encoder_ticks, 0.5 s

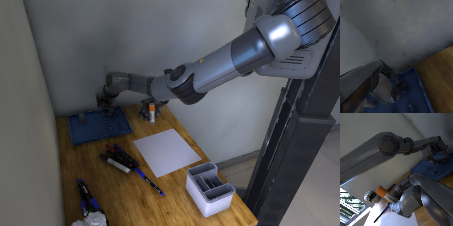R joints -6 12 -14 92 97 -55 -5, 437 6 92, -27 96 -10, 96 27 -5, 12, tips 17 31 123, 25 59 125, 6 61 125, -14 43 56. L joints 50 5 -65 48 37 -35 15, 647 -85 28, 6 5 -100, -72 69 -1, 5, tips 16 -31 123, 25 -61 125, 6 -44 68, -13 -40 60. Torso joints 724. Base. Camera 306 766 625, 6 -83 -56, -99 -11 5
1979,2179,1883,3092,3151,1419,1990,12,17,31,123,25,59,125,6,61,125,-14,43,56,2617,2106,1306,2593,2468,1652,2216,5,16,-31,123,25,-61,125,6,-44,68,-13,-40,60,724,0,0,2048

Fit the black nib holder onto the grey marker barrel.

1979,2179,1883,3093,3151,1419,1990,0,19,47,118,24,49,122,6,55,123,-13,43,56,2601,2143,1314,2679,2414,1608,2255,0,18,-36,122,25,-53,122,6,-45,63,-13,-42,56,724,0,0,2048
